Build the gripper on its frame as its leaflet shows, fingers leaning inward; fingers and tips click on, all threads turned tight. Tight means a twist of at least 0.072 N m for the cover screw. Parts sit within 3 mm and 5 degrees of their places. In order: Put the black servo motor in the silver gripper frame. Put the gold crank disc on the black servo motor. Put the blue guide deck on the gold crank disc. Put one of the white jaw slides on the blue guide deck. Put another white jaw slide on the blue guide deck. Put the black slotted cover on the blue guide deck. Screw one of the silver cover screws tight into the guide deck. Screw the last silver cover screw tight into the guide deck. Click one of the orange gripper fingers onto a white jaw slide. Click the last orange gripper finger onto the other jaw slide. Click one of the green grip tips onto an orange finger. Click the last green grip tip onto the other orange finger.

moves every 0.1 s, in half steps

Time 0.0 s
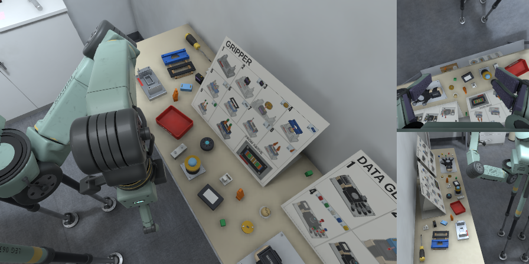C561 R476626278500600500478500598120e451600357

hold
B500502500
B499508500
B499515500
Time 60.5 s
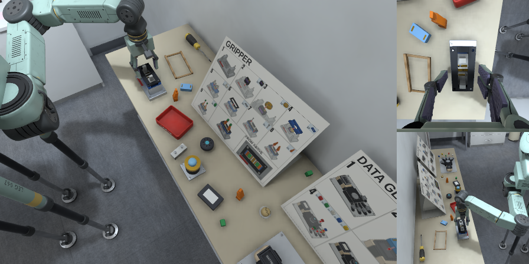C561 R453672414500600500413500450063e364625423

R512468462500484500460
R525478426500466500463
R533490399500454500500
R536502387499450502500
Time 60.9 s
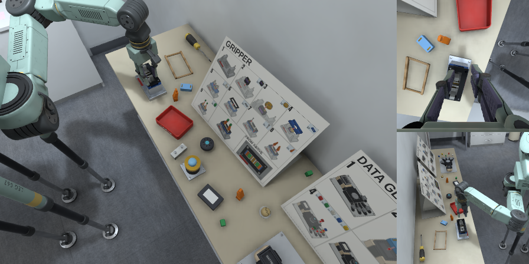C561 R459668397500600500429500429031e371618423

R537508384499448502500
R540508381498448499500
R538508382499448497500e589470490
R538510382498448499500e604490490
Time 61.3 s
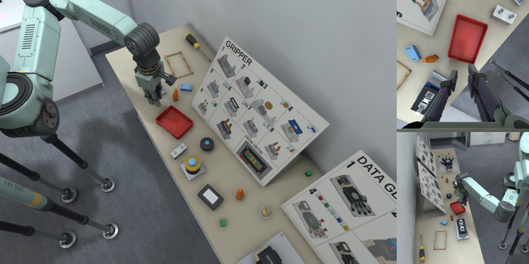C561 R467670372500600501462501408023e389609422

R538510380498448499500e614500485
R540510381498446499500e620504476
R539510384498448499500e619506467
R536512392498452499500e612512463
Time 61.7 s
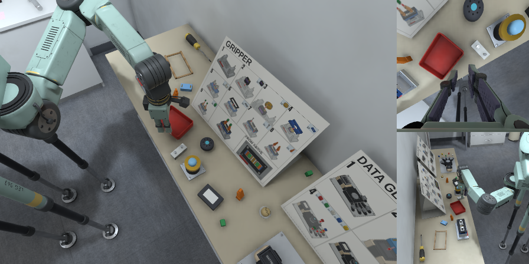C561 R475672349499600500495500400023e415609417

R531522405498456499500e596508459
R526532420499464497500e577502458
R516536452499478497500e543502476
R506532483
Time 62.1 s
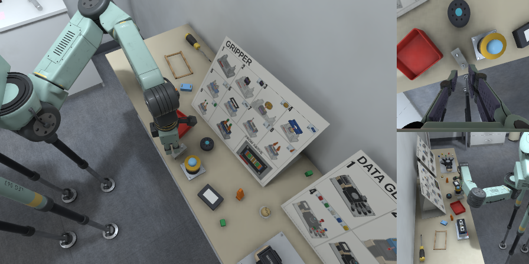C561 R480679332500600501522501402023e432610409

R501522498498498499500
R500512500
hold
hold
hold
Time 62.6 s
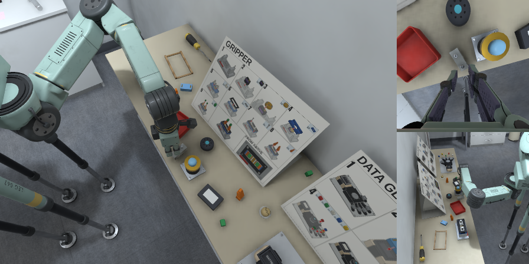C561 R480681332500600500522500402023e433611409

R502514501500500500494
R502528501
R502534501
R502530501
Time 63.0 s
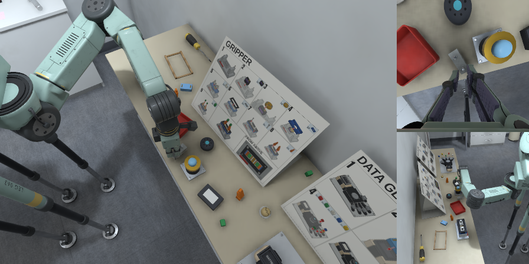C561 R481686332500600500522500402017e434613409

R500516500
hold
hold
R500500500500500500483
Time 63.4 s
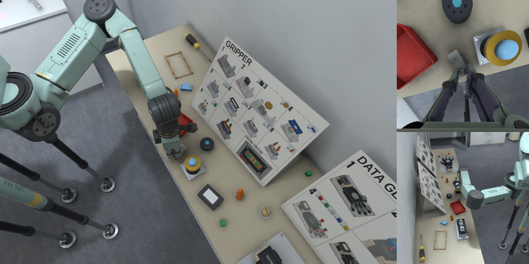C561 R481688332500600500522500402017e434614409

hold
hold
hold
hold
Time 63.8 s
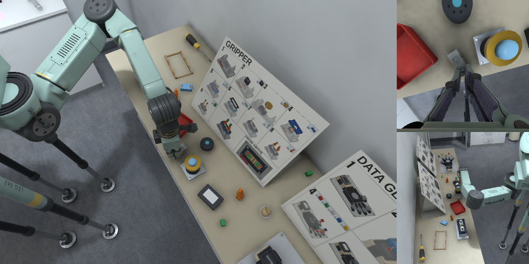C561 R481688332500600500522500402008e434614409

hold
R500492500
R500476500
R494456515500490500500
